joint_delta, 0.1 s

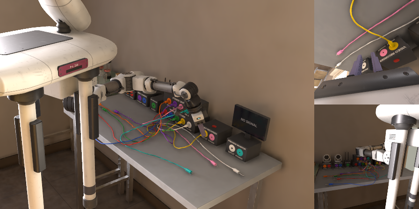R joints -7 86 83 108 -72 -83 -46, 617 -419 948, 22 -31 -92, 82 57 1, 26. Torso joints 644. Base. Camera -817 -965 1729, 80 45 -40, 51 -86 6

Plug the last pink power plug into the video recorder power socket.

R526486499479474530624500 T505 B500500500
